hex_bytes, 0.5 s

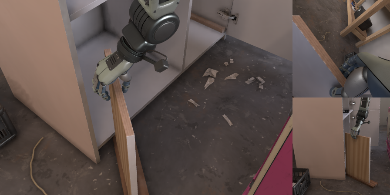R -76 557 510, 1 99 15, -92 6 -39, 30, tips 13 17 104, 18 60 105, 3 60 105, -11 60 102, -23 62 92. Camera 1000, 0 75 66, 100 0 0

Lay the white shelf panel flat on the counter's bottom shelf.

8028069067F77FB77EB3380282D8008007D98008007CC8008007CC8008017CB800
